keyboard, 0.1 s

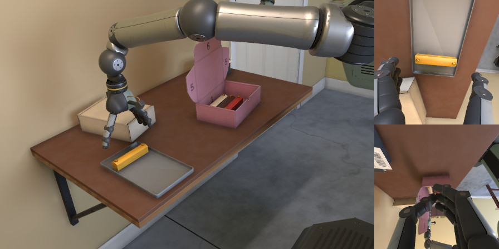R 265 482 1554, -30 82 -49, 86 1 -51, 0, tips 0 -8 145, 23 2 146, 0 6 148, -23 2 146. L -239 582 1001, 1 100 -1, -65 0 -76, 126, tips 0 83 141, 23 -81 143, 0 -81 143, -23 -81 143. Base. Camera 695, -4 49 87, 100 8 0

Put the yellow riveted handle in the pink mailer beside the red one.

L> a2 f19 w3 thumb 0 3 -2 index 0 -3 -2 middle 0 -3 -2 ring 0 -3 -2
